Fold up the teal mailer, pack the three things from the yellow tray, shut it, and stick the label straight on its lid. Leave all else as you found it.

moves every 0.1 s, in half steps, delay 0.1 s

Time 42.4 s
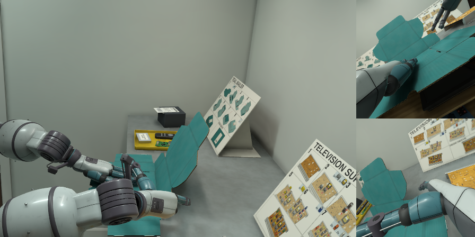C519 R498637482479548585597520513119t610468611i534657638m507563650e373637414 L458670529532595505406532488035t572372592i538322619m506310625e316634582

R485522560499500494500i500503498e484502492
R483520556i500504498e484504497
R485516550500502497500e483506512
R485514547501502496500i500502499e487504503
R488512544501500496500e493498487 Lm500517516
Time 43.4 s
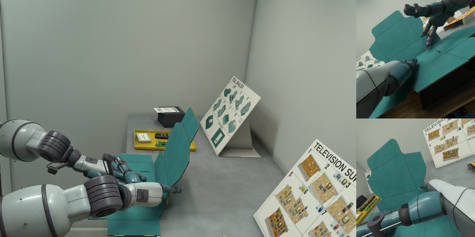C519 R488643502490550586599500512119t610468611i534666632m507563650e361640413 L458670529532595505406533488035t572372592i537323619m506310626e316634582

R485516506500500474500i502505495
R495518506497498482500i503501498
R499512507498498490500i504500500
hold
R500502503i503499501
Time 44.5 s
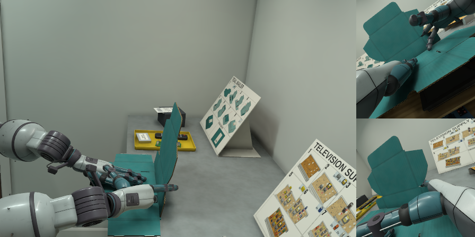C519 R487647503497551586598486512119t610468611i537669628m507563650e356640412 L458670529532595505406532488035t572372592i538323619m506310626e316634582

R500520500m499500500
R500526500
R500532500m498501501 Li500501501
R500536500
R498538499m498502503 Lm500517516
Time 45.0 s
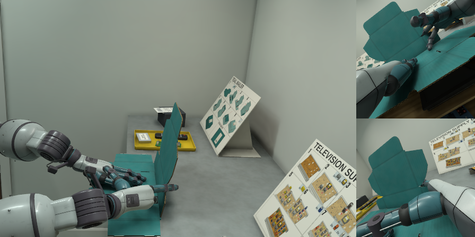C519 R487647503498550586598484512119t610468611i536669628m506562649e356640412 L457670529532595504406532488035t572372592i538322619m507310625e316634582

R498540499495498503500m499503504 Li499501502
hold
Rm500502504 Lm499518517
Rm501503504 Lm500519518
Ri500494506
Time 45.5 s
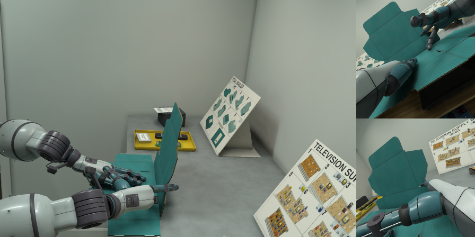C519 R487647503498550586598484512119t610468611i536669628m507562649e356640412 L457670529532595504406532488036t572372592i537322619m506309624e316634582

R498538499i498493506
Rm499504504 Li500502502m500519519
Rm498504504 Lm500520519
Ri497497503m498505504
Rm498505504 Li500502502m500520519
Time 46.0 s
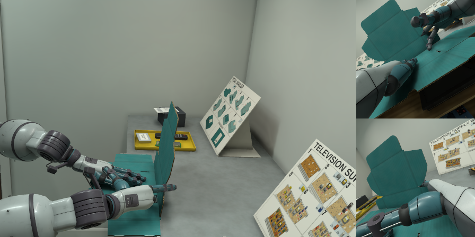C519 R487647503499551586598483512119t610468611i536667631m506562650e356640412 L457670529532595504406532488035t572372592i537322619m506310625e316634582

Rm497506505 Li500502502m500520519
Li500502502
Rm497507505 Lm500521519
Rm498508505 Li500502502
Rm499509505
Rm500510505
Rm500511505
Rm500512506 L500514500
Rm500512506 L500488500
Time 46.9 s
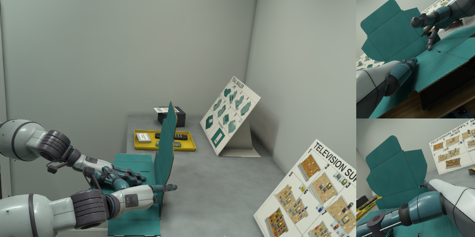C519 R486647503499551586598483511119t610468611i536667631m507563650e355640412 L457669529532595504406532488034t572372592i537324620m506311626e316634582

Rm499512506 L495462496
Rm497511506 L476450473498504519500i500499499m500516514
Rm497510506 L454450445497510526500m501513510e526494506
Rm497509506 L442454432497512526500m501505504e526496500
Rm497509505 L434464436497512523500i500499499m500488491
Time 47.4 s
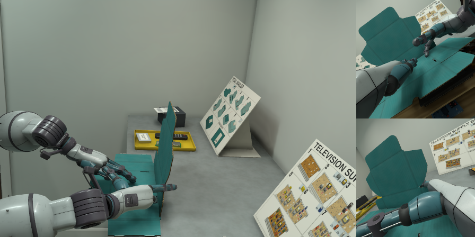C519 R487647503499551586598483511119t610468611i535667631m506563650e355640412 L448657520520598502402520492024t572372592i537323620m507333645e320633584

Rm497509505 L417486453497508516500m500483486
L403500473m500485486
Rm499510506 L392512484m500492492e413494512
Rm500510506 L393516486m500494493e411488515
Rm501510506 L400530486
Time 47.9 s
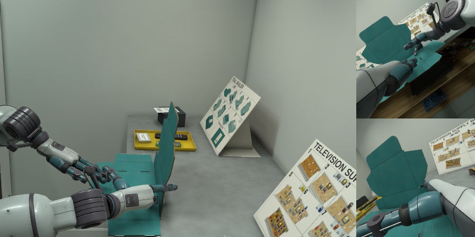C519 R487647503499551586598483511119t610468611i536667631m506562649e355640412 L423656513514599500401514495034t572372592i538323619m507313629e304632585

Rm501510506 L410546487
L429564492
Rm499510506 L453574495e447486506
Rm497510506 L487570497
L519554502500500503500
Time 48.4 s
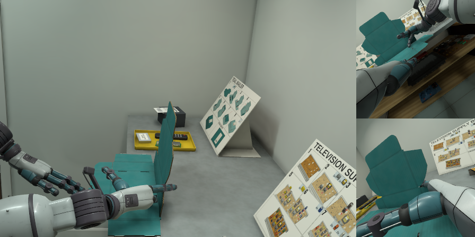C519 R487647503499551586598483512119t610468611i536667631m507563650e355640411 L406671510514599500401514496035t572372592i538323619m507311626e287629586

L549530506
Rm496509506 L561512508
L545502505
Rm497510506
Rm499511506
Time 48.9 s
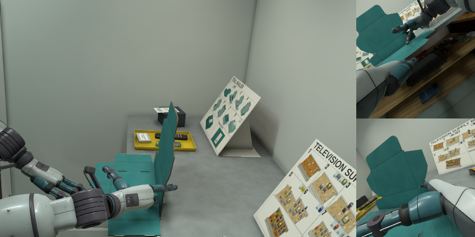C519 R487647503499551586598483511119t610468611i535666631m505562650e356640412 L416674512513599501401513496035t572372592i538323619m507311626e294631585

Rm500513507
Rm502513507
Rm502513507
Rm501513507 L506504499
Rm499514507 L508506499
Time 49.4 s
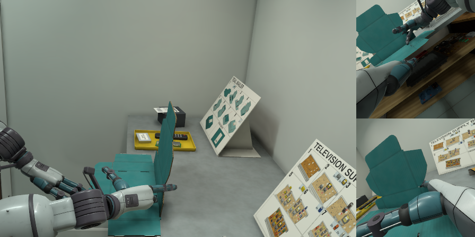C519 R487647502499551586598483512119t610468611i537667631m508563650e355640411 L415674512513599500401513496035t572372592i538323619m507311626e294631585

Rm497514507
L507506501
Rm497513506
Rm496512506
L503498500500500500500
Rm496510506 L500476500501502496500
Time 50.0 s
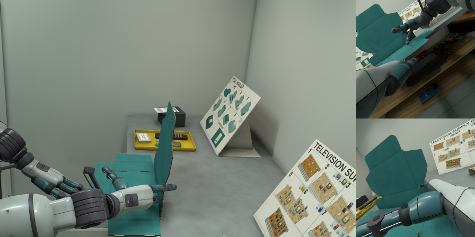C519 R487647503498551586598483512119t610468611i536667631m506563650e355640412 L416674512513599500401513496035t572372592i538323619m507311626e294631584

Rm498510506 L500454500499502492500e496492515
Rm499509506 L507442501e506494515
Rm500509506 L516440503
Rm501508505 L530442504
Rm501508505 L542448506m499495495
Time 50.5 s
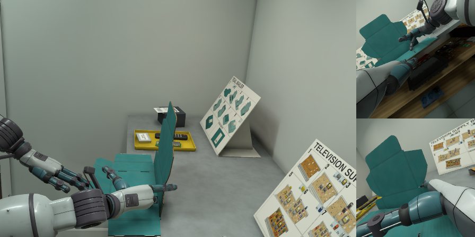C519 R487647503499551586598483512119t610468611i536667631m506563650e355640412 L417662512517599500401517496033t572372592i538323619m507315630e297631586

L553460507m499495494
Rm499508505 L562470506m499493493
Rm497508505 L568484509e559506497
L571498508m500492491e560504499
L572510510m500491489
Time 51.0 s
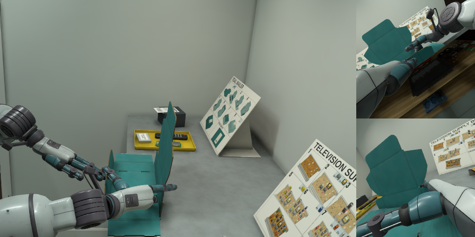C519 R487647503499551586598483512119t610468611i536667631m507563650e355640412 L429653513517599500401517496033t572372592i538323619m506314630e310633585

Rm497507505 L563520508m500494491
L542516506
Lm501499498
Rm499507505 Lm501495492
Rm500508505
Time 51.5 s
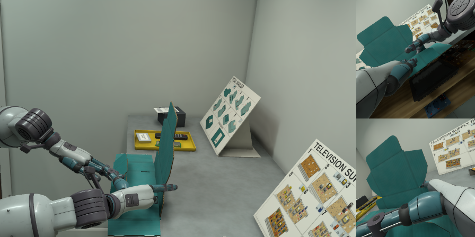C519 R487647503499551586598483511119t610468611i535666631m505563650e356640412 L438655514518598500402518496035t572372592i538323619m506311628e315633584

Rm501508505 Lm500494490
Rm501508505 L507506501m500495491
L507508501m500499497
Rm499508505 Lm500496492
Rm497508505 L507508501m500500496
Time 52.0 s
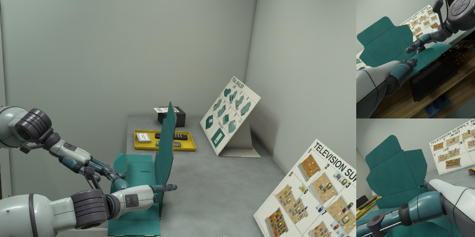C519 R487647503499551586598483512119t610468611i537667631m507563650e355640412 L439655514518598500402518496035t572372592i538323619m507310626e315633584

L507508501m500498494
L509508502m500495490
Rm497507505 Lm499498496
L507506501m499499498
L507506501m499500502
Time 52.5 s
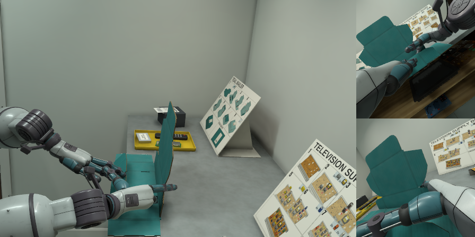C519 R487647503499551586598483512119t610468611i535666632m506563650e356640412 L439656515518598500402518496037t572372592i538323619m507306616e315633584

Rm499507505 Lm499501503
Rm500508505 Lm499501503
Rm501508505 L506506499500500503500m499502503
Rm501508505 Lm499502504
L500500500499500502500m500502504
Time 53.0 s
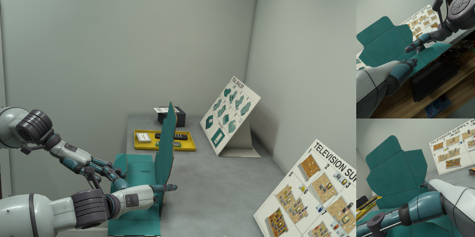C519 R487647503499551586598483512119t610468611i536666632m507563650e355640412 L439656514518598500402518497037t572372592i538323619m506307619e315633584

Rm499508505 L484492497500500503500m500503505
Rm497508505 L468486495501500506500
L461490494m500505506
L463494495m500502503
R500540500m497508505 L470502496m500502503
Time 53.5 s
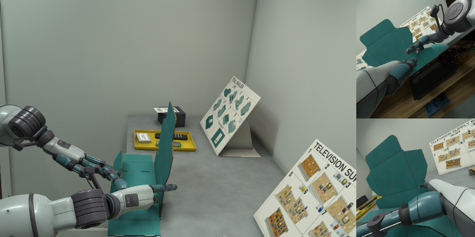C519 R487647503499551586598483512119t610468611i536666632m506563650e356640412 L432653514518598500402518497035t572372592i538323619m506310624e309633585

L477504497m500503504
Lm500502503
Rm499508505
Rm500508505 L506504499
Rm501508505
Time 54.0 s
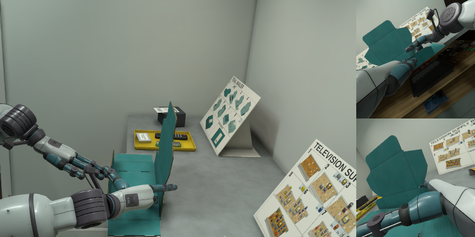C519 R487647503499551586598483512119t610468611i535666632m506563650e356640412 L427653513517599500402517497034t572372592i538323619m506312628e306633585

Lm501499499
hold
Rm499508505 L507504501m501499498
Rm497508505 L512504502
L512504502m501498498
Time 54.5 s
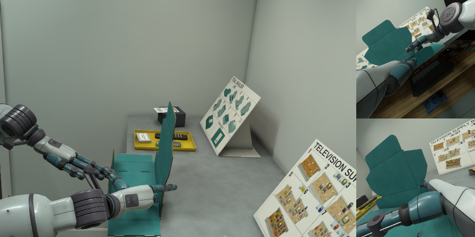C519 R487647503499551586598483512119t610468611i536666632m507563650e355640412 L427653513517599500401517496034t572372592i538323619m506312628e307633585

Lm500498497
Rm497507505 Lm500497497
hold
Rm498507505
Rm499507505 Lm500498497
Rt485496510m500508505 Lm500497496
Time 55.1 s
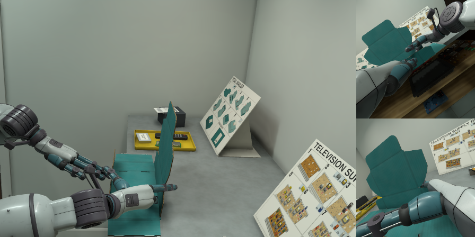C519 R487647503499551586598483511119t610468611i535666632m506562650e356640412 L428653513517599500401517497035t572372592i538323619m507310626e307633585

Rm501508505 Lm500498497
Rt485496509m501508505
Rt486497508
Rt485497508m499509506 Lm500499499
Rt482497508m497509505
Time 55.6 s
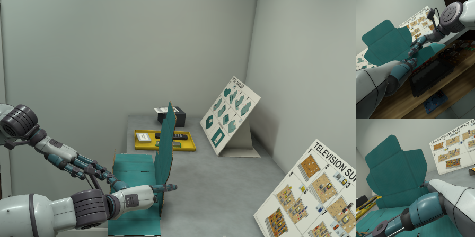C519 R487647503499551586598483512119t591466625i537666632m507563650e356640411 L428653513517599500401517497035t572372592i538323619m507309624e307633585

Rt478493506 Lm500501501
Rt474491505
Rt474494507m497507504 Lm500502502
Rt475497509
Rt475499510m499506504
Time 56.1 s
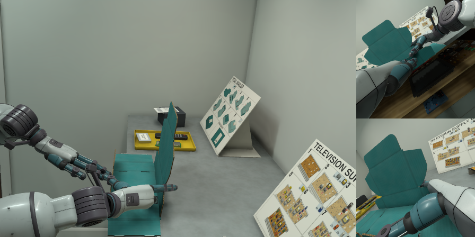C519 R487647503497552585599487511119t583461626i537666632m505564651e356640412 L428653513517599500401517497035t572372592i538323619m507310625e307633585

Rt475500511m501506503
hold
hold
Rt469490505m500498498 L488502498e489496507
Rt469488503m500497497 L470500502502500501500e476492514
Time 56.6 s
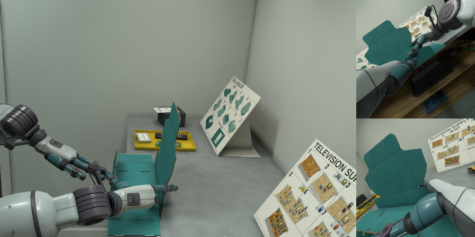C519 R487647502496553585599489512119t583471633i539666631m506564651e357640412 L428653513517599500401517497035t572372592i538323619m507311626e307633585

Rt469488503m500496497 L468492530502502507500
Rt471491504m500496498 L478482565501504514500
Rt473495506m500500501 L488474591499504520500
Rt474496507m500502502 L491472601498504522500e511448591
L492472602500506523500e511440594
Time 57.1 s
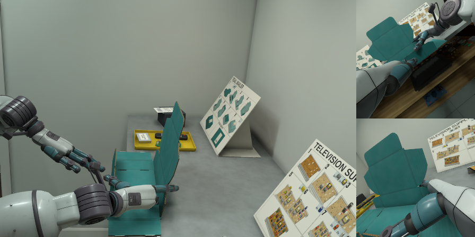C519 R488647502495553584599490512119t581461627i540667631m506561649e358640412 L420649526507600501400507499035t572372592i537323619m507311626e304624601

L491472601501506521500e509436590
Rt472500511m500504502 L491470601501504521500
Rt472501511m500505503 L489474599500504523500
Rm499506503 L492472599500504523500
Rm499506503 L493474595499504520500
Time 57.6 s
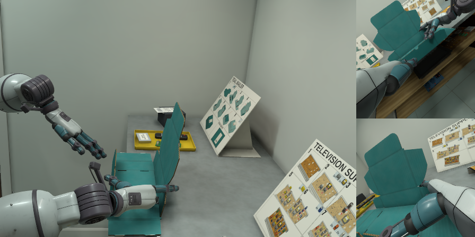C519 R488647502495554584599490512119t580464630i540667631m506563650e358640412 L415642552489599501401489504035t572372592i537323619m507311626e305607622

Rt473498509m499505503 L498484563500502513500
Rm499504503
L504500501500500503500
hold
Rt470494505m501498499 L506502499
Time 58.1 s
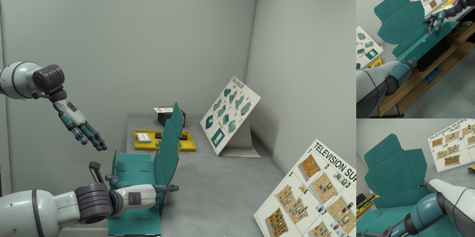C519 R488647502495553584599491512119t579465632i539666632m506564651e358640412 L413639562482598501402482505035t572372592i537323619m507311626e304601627

Rm501497498
Rt470494506m501497498 Lt512509505i497506507m499509509
Rt474497507 Lt528539524i492516516m498557530
Rt477498508m500501500 Lt518575546i487534527m500613510
Rt476499508m500502501 Lt478603556i489535524m503618463
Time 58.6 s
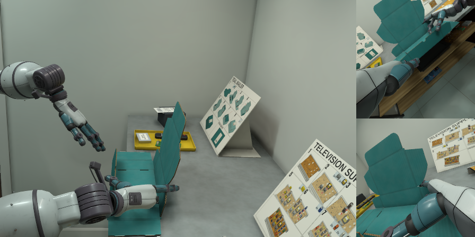C519 R488647502495554584599491512119t579463629i540667631m507561649e358640412 L414639562482598501402482505033t592393605i532333630m505345649e304601627

Lt430605539i492525515m503575439
Lt430573516i496518508
Lt455536500m501504484
Lt484514496i500506502m500501496
Rt493497502i500500501m499501501 Lt494505498
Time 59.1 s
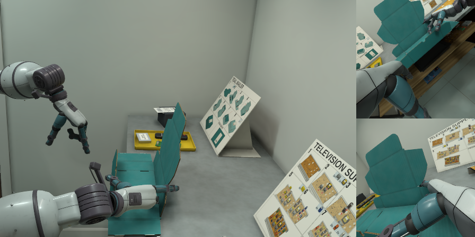C519 R488647502495554584599490512119t581466630i540667631m507562650e358640412 L414639562482598501402482505082t525510653i521370652m508446594e304601627

Rt511499493 Lm500500499
Rm498502502 Li500497499
Rt510501494m498503503
Rt511504495
Rt508502495i500499501m499502504
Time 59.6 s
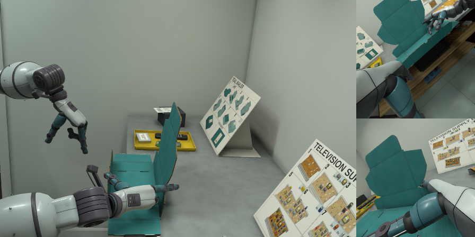C519 R488647502498552586598485512119t593465622i540668631m506563649e356640411 L414639562482598501402482505084t521514652i522373654m508446593e304601627

Rt503501498m500501503
Rt499500501
Rt498500502m501501503
hold
hold
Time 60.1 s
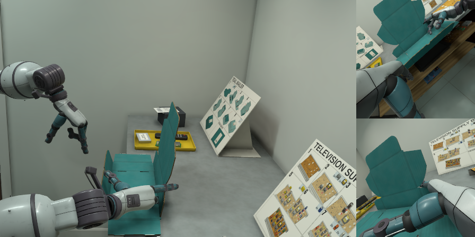C519 R488647502498551586598484512119t598468621i541667631m507562649e356640411 L414639562482598501402482505084t521514652i522373654m508446593e304601627

Rm499502504
Rm498502504
hold
Rm498503504
Rm498503504
Rm498504504
hold
Rm499505505
Rm500505505
Rm501505505
Rm501506505
hold
Rm499506505
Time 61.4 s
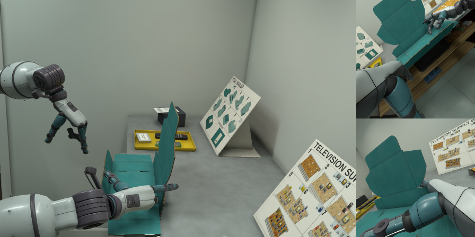C519 R487647502498551586598484512119t598468621i541667631m507563649e356640411 L414639562482598501402482505084t521514652i522373654m508446593e304601627

Rm498506505
Rm498505505
Rm498504504
Rm497504504
hold
Rm498503504
Rm499503504
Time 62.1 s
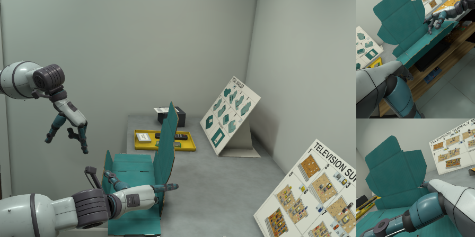C519 R487647502498551586598484512119t598468621i539667631m505563649e356640411 L414639562482598501402482505084t521514652i522373654m508446593e304601627

Rm500503504
Rm501503504
Rm502503504
hold
Rm500503504
Rm498503504 L504502501
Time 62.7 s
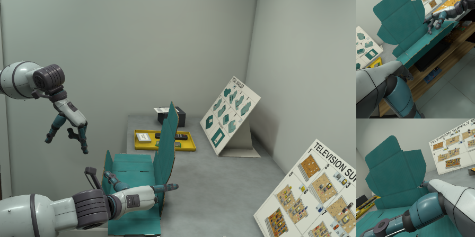C519 R487647502498552586598484512119t598468621i541668631m508562649e356640411 L414639562482598501402482505084t521514652i522373654m508446593e304601627

hold
Rm498503504
Rm498503504
Rm498503504
Rm498503504
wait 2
Rm499504504
Rm500504504
hold
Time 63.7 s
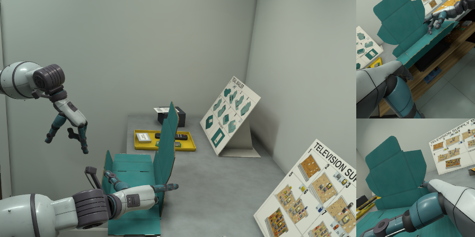C519 R487647502498551586598484512119t598468621i540667631m507562649e356640411 L414639562482598501402482505084t521514652i522373654m508446593e304601627

Rm501504504
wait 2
Rm498504504
hold
Rm498503504
Rm498502504
hold
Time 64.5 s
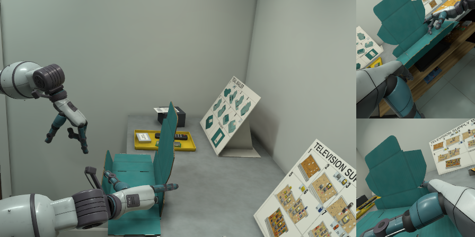C519 R487647502498551586598484512119t598468621i540667631m506563649e356640411 L414638562482598501402482505084t521514652i522373654m508446593e304601627

hold
L535506472502500504500
Rm499503504 L567506443501498508500
Rm500504504 L586506426500498510500
L584504432501498508500
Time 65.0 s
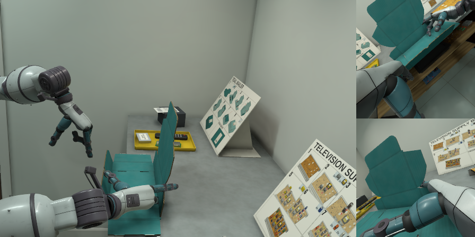C519 R488647502498551586598484512119t598468621i540667631m506562649e356640411 L424639553478598501403478504084t521514652i522373654m508446593e320611618

Rm501504504 L571500454501500506500
Rm500505505 L556492481500500503500
Rm499505505 L544490500
Rm498505505 L536492503
L523498503i500497499
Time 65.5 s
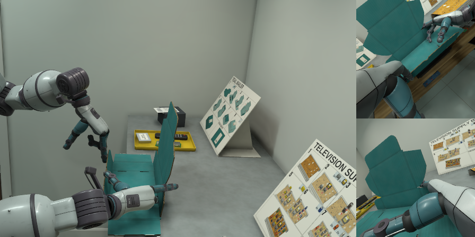C519 R487647502498552586598484512119t598468621i540667631m507563649e356640411 L436637547475597501403475504084t521514652i522373654m508446593e336615611

Rm497505504 L512502502
Li500496498
hold
Rm499503504 Li499496498
Rm500502504
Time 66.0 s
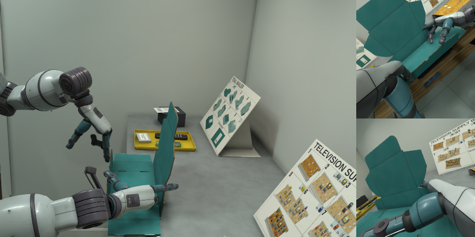C519 R487647502498551586598484512119t598468621i540668631m506563649e356640411 L437637547475597501403475504083t521514652i522374654m508446593e337615610

Rm501502504 Li499493497
Rm501502504 Li500492497
Li500491497
Li500491497
Rm499503504
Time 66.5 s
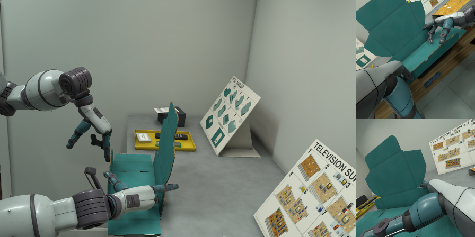C519 R487647502498551586598484512119t598468621i541667631m507562649e356640411 L437637547475597501403475504086t521514652i521369652m508446593e337615611

Rm498503504
hold
Rm498503504 Li500498499
Rm498503504
L500502500i500499499
Rm498504504
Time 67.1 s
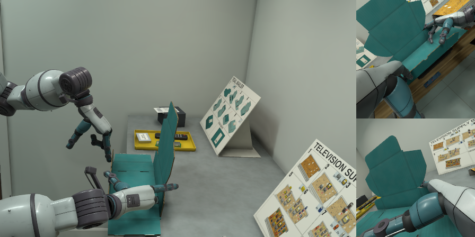C519 R488647502498551586598484512119t598468621i540667631m506562649e356640411 L437637547475597501403475504086t521514652i521370652m508446593e337615611

hold
Rm499505504 Li500496498
Rm500505504
Rm501504504 Li501494498
Rm502504504
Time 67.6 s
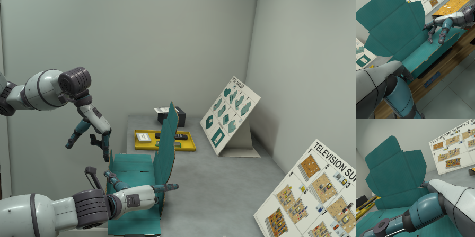C519 R487647502498551586598484512119t598468621i540668631m506563649e356640411 L437637547475597501403475504084t521514652i522373654m508446593e336615611

Rt489497506m501503504 Li500493497
Rt479495510m500502504
Rt480495509m498501503
Rt480496508 L504504501
Rt477497509m498501503
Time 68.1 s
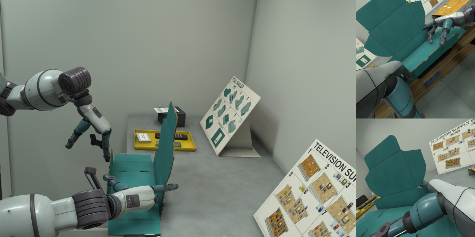C519 R487647502498552586598485512119t587464626i541668630m507563650e356640411 L437637547475597501403475504085t521514652i522371653m508446593e336615611

Rt476498510m498501503
Rt477499510m498500503 Li500497499
Rt479499509 Li500499499
Rm500500503
hold
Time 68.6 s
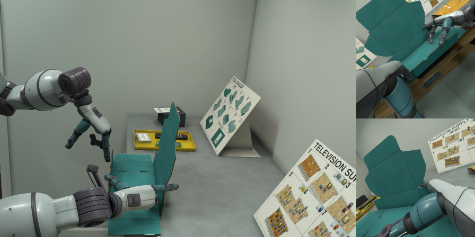C519 R488647502496551586599488512119t583466630i541667631m505563651e357640411 L437637547475597501403475504084t521514652i522372653m508446593e336615611

Li500497499
hold
hold
hold
hold
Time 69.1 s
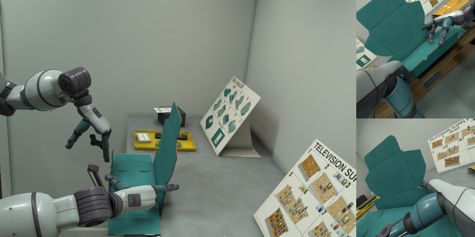C519 R488647502496552586599488512119t583465630i542667631m506562651e357640411 L437637547475597501403475504084t521514652i522373654m508446593e336615611

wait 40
L487510541
L475514578
L482514586
L505510566
L538506536
